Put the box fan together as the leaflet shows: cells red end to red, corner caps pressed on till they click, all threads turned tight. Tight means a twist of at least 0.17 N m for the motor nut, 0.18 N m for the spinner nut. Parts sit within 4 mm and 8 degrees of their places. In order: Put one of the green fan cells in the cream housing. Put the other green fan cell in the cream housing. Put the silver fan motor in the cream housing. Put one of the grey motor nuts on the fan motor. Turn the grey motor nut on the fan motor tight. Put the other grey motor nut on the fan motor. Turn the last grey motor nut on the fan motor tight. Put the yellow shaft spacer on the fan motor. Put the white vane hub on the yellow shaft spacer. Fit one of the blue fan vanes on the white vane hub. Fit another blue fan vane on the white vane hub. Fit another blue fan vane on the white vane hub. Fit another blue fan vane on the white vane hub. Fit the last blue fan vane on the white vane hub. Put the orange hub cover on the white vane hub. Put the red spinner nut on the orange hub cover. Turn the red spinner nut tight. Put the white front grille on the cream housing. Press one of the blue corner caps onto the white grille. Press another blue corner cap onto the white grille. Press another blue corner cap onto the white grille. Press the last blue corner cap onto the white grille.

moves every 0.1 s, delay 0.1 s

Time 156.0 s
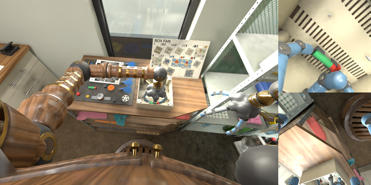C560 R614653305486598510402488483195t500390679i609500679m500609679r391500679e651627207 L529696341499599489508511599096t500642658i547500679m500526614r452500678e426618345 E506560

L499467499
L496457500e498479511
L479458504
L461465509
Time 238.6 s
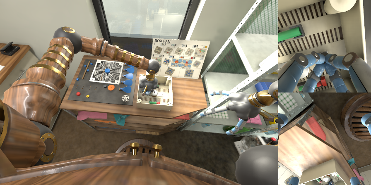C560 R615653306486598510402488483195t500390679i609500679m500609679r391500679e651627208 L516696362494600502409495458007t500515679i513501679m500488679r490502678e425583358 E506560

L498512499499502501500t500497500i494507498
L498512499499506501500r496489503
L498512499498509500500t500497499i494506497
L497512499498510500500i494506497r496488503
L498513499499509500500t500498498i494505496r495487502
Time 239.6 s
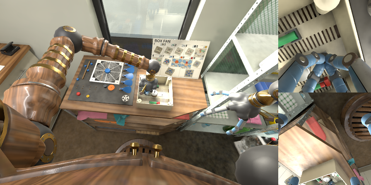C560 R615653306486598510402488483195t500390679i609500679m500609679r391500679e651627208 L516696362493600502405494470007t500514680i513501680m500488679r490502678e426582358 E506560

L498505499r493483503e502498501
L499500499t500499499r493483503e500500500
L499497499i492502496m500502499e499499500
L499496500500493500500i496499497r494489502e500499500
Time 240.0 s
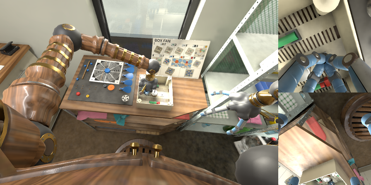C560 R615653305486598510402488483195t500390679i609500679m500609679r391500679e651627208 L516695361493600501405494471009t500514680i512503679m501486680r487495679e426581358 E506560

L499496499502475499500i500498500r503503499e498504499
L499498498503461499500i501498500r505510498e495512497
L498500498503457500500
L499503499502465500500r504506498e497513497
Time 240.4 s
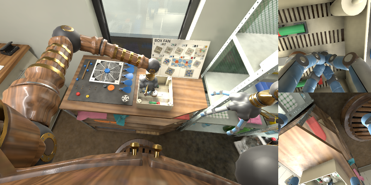C560 R614653305486598510402488483195t500390679i609500679m500609679r391500679e651627207 L516694361493600501420495440007t500514679i512501679m500488679r483490681e424583357 E506560

L500508500501483499500t500499500i499499500r503503498
L500511499r503503499
L498513499r503502499
L497516499i501497501
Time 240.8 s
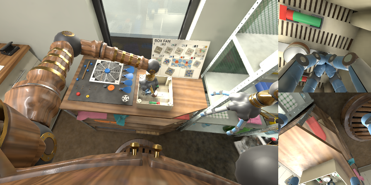C560 R615653305486598510402488483195t500390679i609500679m500609679r391500679e651627208 L516695361494600501444497417005t500514679i511502678m499489678r485498680e423587356 E506560

L496518499500503501500m502499501
L496519499499508501500i502495502m502498502r504501498
L496519499498513501500i503495502m503498502r505501497e507502501
L496519499498517502500i503494502r506500497e508502501
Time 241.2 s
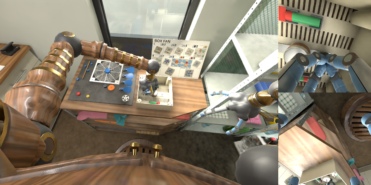C560 R615653306486598510402488483195t500390679i609500679m500609679r391500679e651628209 L517696362494600502439498421005t500514680i510503677m498490677r484500680e424587357 E506560

L496519498498519502500i503494503m504496503r507499497e507506500
L496518498498519501500t500498499r507498497e506505500
L496518498498518501500t500497499i504494504m506495504r508497497e505504500
L496518498498518501500t500496498i505494504m507494504r509496496e506505500
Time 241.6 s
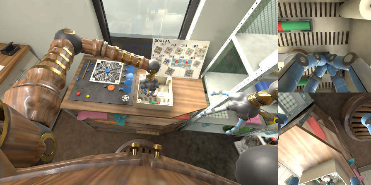C560 R615653306486598510402488483195t500390679i609500679m500609679r391500679e651628209 L517696362494600501421496439004t500515680i509501677m497491677r485503680e425584358 E506560

L496518498498518501500t500495498i506495504r509495496e506505500
L496518498499515501500i507495505m508493505r509494496e507506500
L496518498499509501500t500495498i508495505m509492505r509494496e506506500
Lt500494498i509496506m510492506r503496499
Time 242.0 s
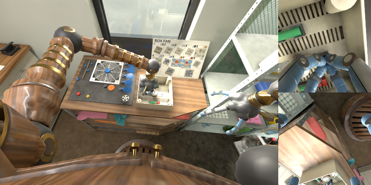C560 R615653306486598510402488483195t500390679i609500679m500609679r391500679e651627209 L517696362494600501408495460004t500514680i508500677m497491677r487503680e426582359 E506560

Li510496506r502497499
Lt500494497m511491506r501497499
L496519497t500493497i511496506m512490506
Lt500493496i512496506m512489506
L496516497t500497496i518497506m513483506r498498499
L496510497t500504496i526497505m513476505r493498498
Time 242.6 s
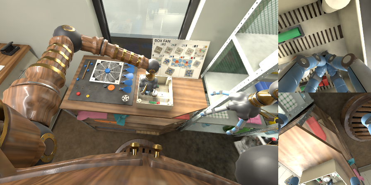C560 R615653306486598510402488483195t500390679i609500679m500609679r391500679e652627209 L517695363495600501407495462003t500514681i509500678m497491678r485502680e426581359 E506560

L497500496t500510498i531498505m512470505r490498499
L498487495t500512499i531499506m510469505
L497473497t500514501i511502501m500489501e498481502
L496464498t500507501i492503497m499497500
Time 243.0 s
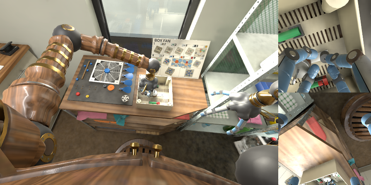C560 R614653305486599510402488483195t500390679i609500679m500609679r391500679e651627207 L516693361493600500408494462031t500520676i536497682m506470680r477500679e425580357 E506560

L488461500t500501502i487503497m493508498
L472462505500499499500i490501498m494509498
L455471509500497499500t500498501i494500499m496508498e456477490
L443489511499496499500e449484485
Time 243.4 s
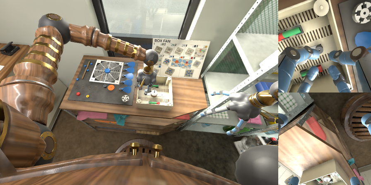C560 R614653305486598510402488483195t500390679i609500679m500609679r391500679e651627207 L510677362494600501408495462036t500526678i528500679m501470680r475500679e416569357 E506560

L437504511499495499500e445494480
L436510511500495499500m500501500e445501476
L437511511500496499500e448499474
L437511511500496499500e452498472
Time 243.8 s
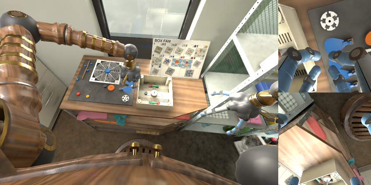C560 R615653305486598510402488483195t500390679i609500679m500609679r391500679e651627207 L484676367496600501411497455031t500525678i525500679m500475679r475500679e392565347 E506560

L437510511500495499500e455499470
L437511511500495499500e459500469
L438511511500495499500e463501469
L439511511500495499500e468500470
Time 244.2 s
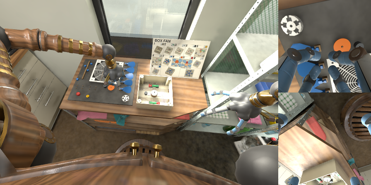C560 R615653305486598510402488483195t500390679i609500679m500609679r391500679e652627207 L456680372498600500414499449031t500525679i525500679m500475679r475500679e371564334 E506560

L449512509500496499500
L465514506
L481512503500499500500
L494506500
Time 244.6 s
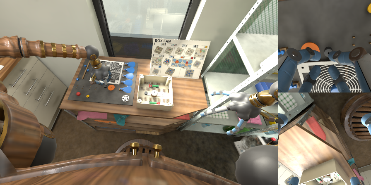C560 R615653305486598510402488483195t500390679i609500679m500609679r391500679e652627207 L434686376500600500417500444031t500525679i525500679m500475679r475500679e360566322 E506560

hold
hold
hold
hold
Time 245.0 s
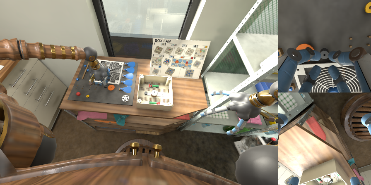C560 R615653305486599510402488483195t500390679i609500679m500609679r391500679e652627207 L432688376500600500417500444031t500525679i525500679m500475679r475500679e359567321 E506560

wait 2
L501499500
hold
L500500499
hold
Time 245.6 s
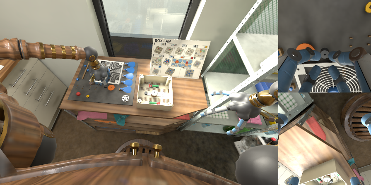C560 R615653305486599510402488483195t500390679i609500679m500609679r391500679e652627207 L433688376500600500417500444031t500525679i525500679m500475679r475500679e360567322 E506560

L499501499
L499509499
L500518498
L500520498e504511504
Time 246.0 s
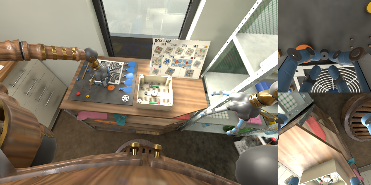C560 R615653305486599510402488483195t500390679i609500679m500609679r391500679e652627207 L432691376500600500417500444031t500525679i525500679m500475679r475500679e360568322 E506560

L500517499
L500512500
L500509499501499500500
L500505498
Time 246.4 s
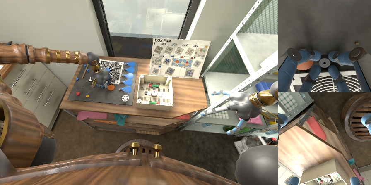C560 R615652305486599510402488483195t500390679i609500679m500609679r391500679e652627207 L433698376500600500417500444031t500525679i525500679m500475679r475500679e361572323 E506560

hold
hold
hold
Lt500496500i495500500m500505500r505500500
hold
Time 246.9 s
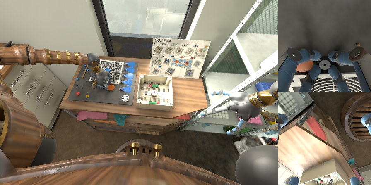C560 R615652305486599510402488483195t500390679i609500679m500609679r391500679e652627208 L433699376500600500418500443030t500525679i525500679m500475679r475500679e361573323 E506560

Lt500496500i495500500m500505500r505500500
Lt500496500i496500500m500505500r505500500
L499500499t500495498i491500496m500508496r509500496
Lt500489493i482500489m500517489r518500489
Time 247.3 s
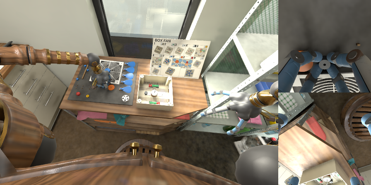C560 R615652305486599510402488483195t500390679i609500679m500609679r391500679e652627208 L433698376500600500418500443021t500520679i520500680m500480680r480500680e361573323 E506560

Lt500487492i479500487m500520487r521500487
Lt500489493i482499489m499517490r518500489
Lt500489493i481499488m498517490r518501489
Lt500488493i480498488m498518489r519501488
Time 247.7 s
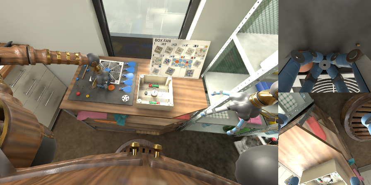C560 R615652305486599510402488483195t500390679i609500679m500609679r391500679e652627208 L432699376500600500418500443018t500519678i519501678m501482678r482500678e361573323 E506560

Lt500487492i479498487m498519488r521501487
L500495499t500486492i477498486m499521487r522501486
L500487499r523501486
L500477499t500485492m499522487
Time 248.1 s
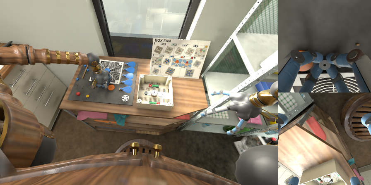C560 R615652305486599510402488483195t500390679i609500679m500609679r391500679e652627207 L433697376500600500418500443017t500519677i519501678m501482677r482500678e361573323 E506560

L502465499i476498485e498478499
L513462497e503475505
L535471493e514486516
L554482490499499499500t500486492i477498486m498521488e524499525
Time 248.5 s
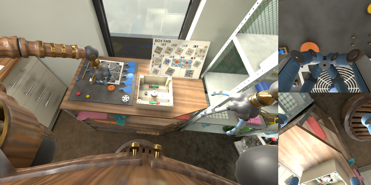C560 R615653305486599510402488483195t500390679i609500679m500609679r391500679e652627207 L437683376500600501418501443017t500519678i519501678m501482677r482500678e360564323 E506560

L561488490499498499500e531503530
L562493489m498520488r522502487e535508531
L562494488500499499500e537508530
L561493488500498498500e541507529
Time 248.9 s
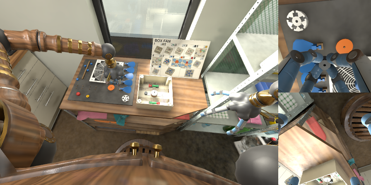C560 R615653305486599510402488483195t500390679i609500679m500609679r391500679e652627207 L464679371501600500419501442017t500519677i519500678m501482678r482500678e373565334 E506560

L561493488
L561493489500499498500t500487492i478498487r521501487
L561494489500498498500e548508524
L561493489
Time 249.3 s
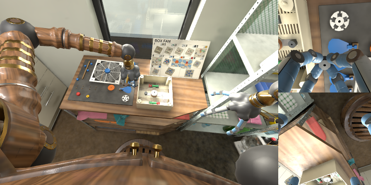C560 R615653305486599510402488483195t500390679i609500679m500609679r391500679e652627207 L492676367503600500421502439017t500519677i519500678m500482678r482500678e391569347 E506560

L561492488500499499500
L561492488500498498500t500486492i477498486r522502486e553506516
L560493488500498498500e554506513
L559497489500499498500e555508510
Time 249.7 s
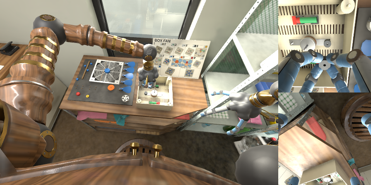C560 R615653305486599510402488483195t500390679i609500679m500609679r391500679e651627207 L520673362504600500422503437017t500519677i519500678m500482678r482500678e414571356 E506560

L556506489500499498500e552514506
L548516491e545519502
L532530494501499499500e534522499
L517536496e521524497
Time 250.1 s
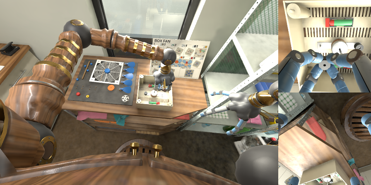C560 R614653305486599510402488483195t500390679i609500679m500609679r391500679e651627207 L543678358505600499423503436017t500519677i519500678m500482678r482500678e437577359 E506560

L505532498e510520497
L499523499
L498511500
L498502499500500499500
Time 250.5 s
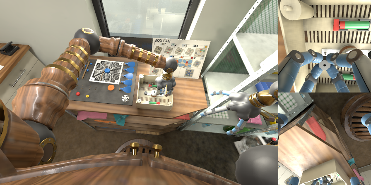C560 R614653305486599510402488483195t500390679i609500679m500609679r391500679e651627207 L547690358505600500424504435017t500519677i519500678m500482678r482500678e444585358 E506560

hold
L499499499
L499503499
L499510500
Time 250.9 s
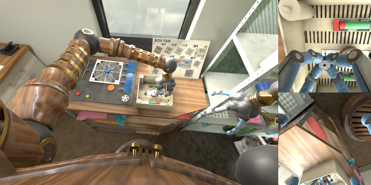C560 R614653305486598510402488483195t500390679i609500679m500609679r391500679e651627207 L547691358506600499424504435017t500519677i519500678m500482678r482500678e444585358 E506560

L498512500
L498509500
L499506499
L499505499
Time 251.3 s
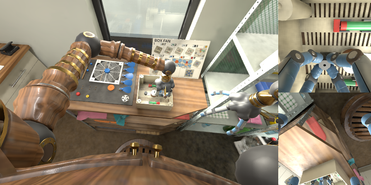C560 R614653305486599510402488483195t500390679i609500679m500609679r391500679e651627207 L546696358506600499424504435017t500519677i519500678m500482678r482500678e444588358 E506560

L499505499
L499505499
L499505499e504502499
Le504499500
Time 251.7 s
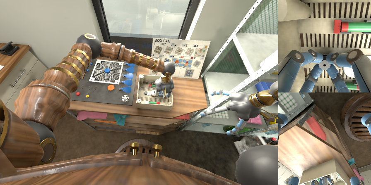C560 R614653305486598510402488483195t500390679i609500679m500609679r391500679e651627207 L546698358506600499424504435017t500519677i519500678m500482678r482500678e445590357 E506560

hold
Li476499485m498522487
hold
Lt500492496i486499493m499512494r513501494
Lt500499500i499500500m500501500r501500500
Lt500501500i501500500m500499500r499500500
Lt500501499i501500499m500499499r499500499
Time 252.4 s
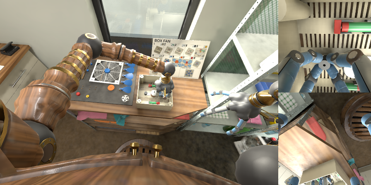C560 R614653305486598510402488483195t500390679i609500679m500609679r391500679e651627207 L546699358506600500424504435020t500519678i520500679m501480679r481499678e445590357 E506560

Lt500502499i501500499m500499499r498500499
Lt500502500
Li501500500m500499500
Lt500500501
Lt500499500
Li501500500m500499500r499500500
Lt500502500i502500500m500498500r498500500
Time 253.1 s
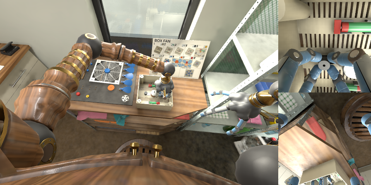C560 R614653305486598510402488483195t500390679i609500679m500609679r391500679e651627207 L546699358506600499424504435025t500521677i523500678m501477678r478499677e445590357 E506560

Lt500503501r498500501
L499497499r498501501
L499493499i501500501m499499501
L499490499t500501501
L499489499
L499490499
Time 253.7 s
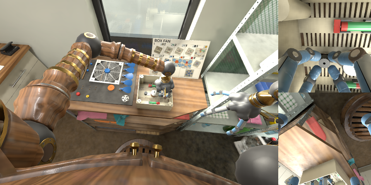C560 R614653305486598510402488483195t500390679i609500679m500609679r391500679e651627207 L546697358506600500424504435029t500524679i524500679m500476679r476500678e444589357 E506560

hold
hold
hold
L499497499t500495500i494500500m500505500r504500501
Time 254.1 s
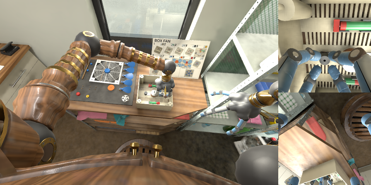C560 R614653305486598510402488483195t500390679i609500679m500609679r391500679e651627207 L546694358506600500424504435030t500525679i525500679m500475679r476500678e444588358 E506560

L499495499500500499500
Lt500494500i494500500m500505500r505500500
Lt500494500i494500500m500506500r506500500
Lt500494500i494500500m500506500r506500500
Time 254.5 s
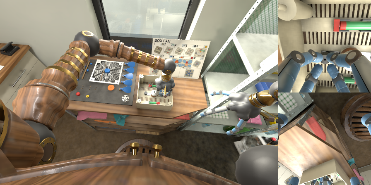C560 R614653305486598510402488483195t500390679i609500679m500609679r391500679e651627207 L547693358507600499424505435018t500518679i519500680m500480679r480500679e443587358 E506560

Lt500494499i494500499m500506499r506500499
Lt500497499i496500498m500504498r504500498
Lt500494497i491500495m500509495r509500495
Lt500499499i498500499m500502499r502500499
L499500499t500498499i496500498m500503499r503500499
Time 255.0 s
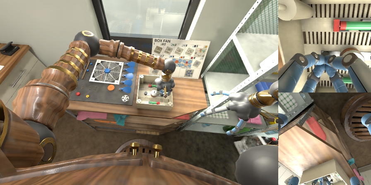C560 R614653305486598510402488483195t500390679i609500679m500609679r391500679e651627207 L546693358507600499424505435004t500511678i512500678m500488677r488500678e443587358 E506560

L499504499
L499508499500503500500
L499506499502520499500e505496501
L499505498503539499500e507491502
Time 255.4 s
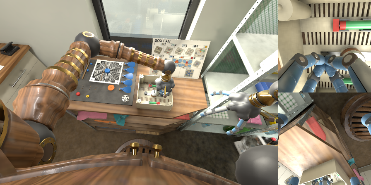C560 R614653305486599510402488483195t500390679i609500679m500609679r391500679e651627208 L547694358507600499420505440004t500512678i512500678m500488678r488501677e444588358 E506560

L499505499503547500500t500496497i493501496m500506496r506499497e507493501
L499505499503548500500t500493496i489501494m500510494r510499495e507493501
L499505499503548500500e506494501
L499504498504549500500t500492496i488500494m502511494r511499494e507493501
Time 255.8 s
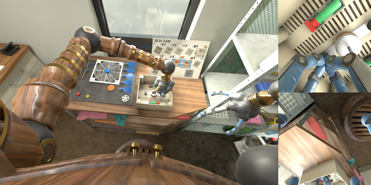C560 R614653305486598510402488483195t500390679i609500679m500609679r391500679e651627208 L547695358508600499400508506002t500511678i510500677m499489677r489501677e446583359 E506560

L500504499504549500500m501511494e508492501
L500504499504548500500e508495500
L500504499504548500500m501510494r510499494e507496500
L500504499504547500500i490501495e507496500
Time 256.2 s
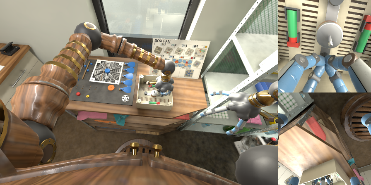C560 R614653305486598510402488483195t500390679i609500679m500609679r391500679e651628208 L546695358507600499431505572003t500512678i510500677m499489677r489501677e447580360 E506560

L500504499503546499500t500493496i491500495m501509495r509499495e506497500
L500504499503546499500e505497500
L499504499503546499500m501508495e505497500
L499504499503546499500e505497500
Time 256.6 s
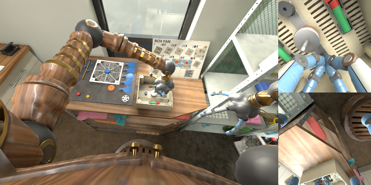C560 R614654305486599510402488483195t500390679i609500679m500609679r391500679e651628207 L547695358507600499495501600003t500511678i510499677m499489677r489501677e449576360 E506560

L500504499504546500500t500494497i492501496e507497500
L500504498504546500500e508497500
L499504499504545500500e506497500
L499504499502530500500e503499500
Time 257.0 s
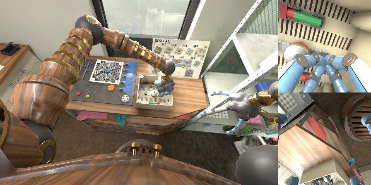C560 R614653305486598510402488483195t500390679i609500679m500609679r391500679e651627208 L547695358507600499561496579003t500511678i510499677m499489677r489501677e451573360 E506560

L499504499501512499500
Lr508499495
hold
L499504499500500500500m502508496
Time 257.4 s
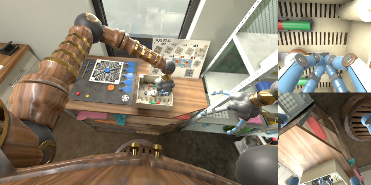C560 R614652305486599510402488483195t500390679i609500679m500609679r391500679e652627208 L546694358507600500575495566003t500512678i510499677m498489677r489501677e451571360 E506560

L499500499
L499495499500499500500
L499494499499484500500t500495498i494500497m501506497r506499497e488518499
L500496499498465500500t500495497i492500496m501508496r508500496e480540496
